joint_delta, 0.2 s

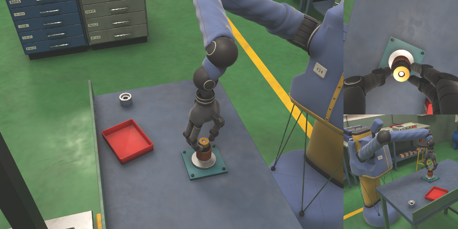R joints 124 18 -111 91 -80 32 161, 791 -30 978, 0 0 -100, 100 -3 0, 40, tips 0 -32 177, 15 31 178, -15 30 178. Torso joints 465. Base. Camera 1359 667 1886, -40 -64 -66, -82 57 -5

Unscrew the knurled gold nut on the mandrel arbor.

R500500500500500500498498t500503500i500497500m500498500 B500500500
